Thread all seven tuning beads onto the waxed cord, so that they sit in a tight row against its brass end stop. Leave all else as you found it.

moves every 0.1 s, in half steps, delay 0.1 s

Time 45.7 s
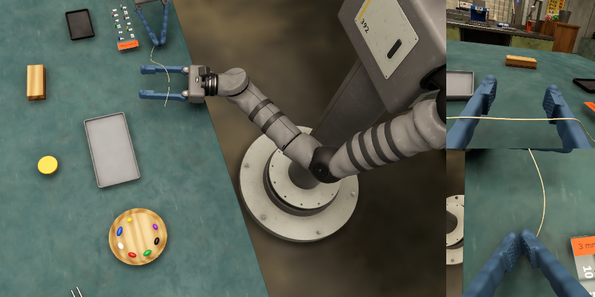C567 R481800456520579442406500467012e537728536 L471789417400500498498500600060e594780359

hold
hold
hold
hold
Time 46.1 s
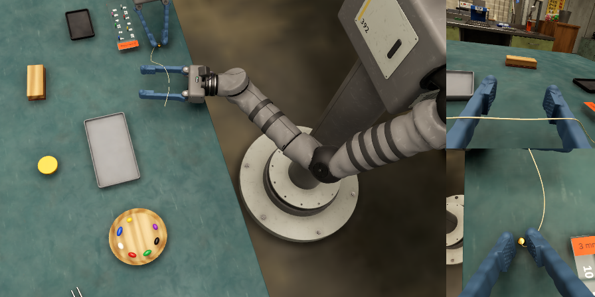C567 R481800456520579442406500467014e537728536 L471789417400500498498500600060e594780359

R500498498
R501484496
R501464492
R504438476
R509420457502502500516
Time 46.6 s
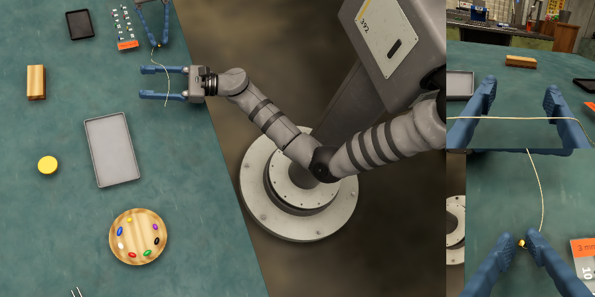C567 R481797455520579442406500467014e537726536 L471789417400500498498500600060e594780359

R515414432504504501500
R518416414506504501500
R521426398506504503500e469476469
R522438388506502503500
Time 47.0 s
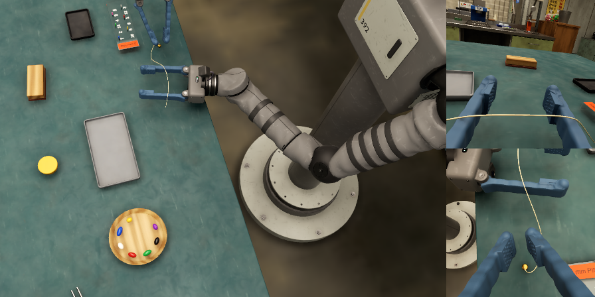C567 R483783444519580443405500469018e534722534 L471789417400500498498500600060e594780359

R525454383508504501500
R526468379508504501500
R525490384506504501500
R521510398506504503500
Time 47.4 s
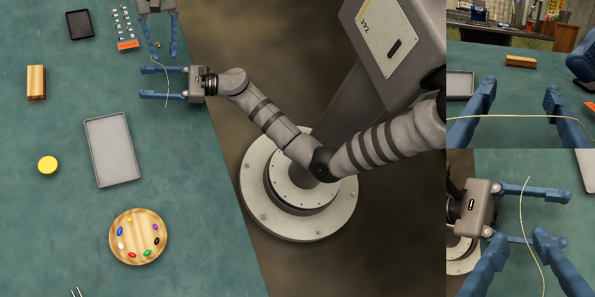C567 R487776424516583447404500471030e527721524 L471789417400500498498500600060e594780359

R514524427
R509530457504502503500
R503524482
hold
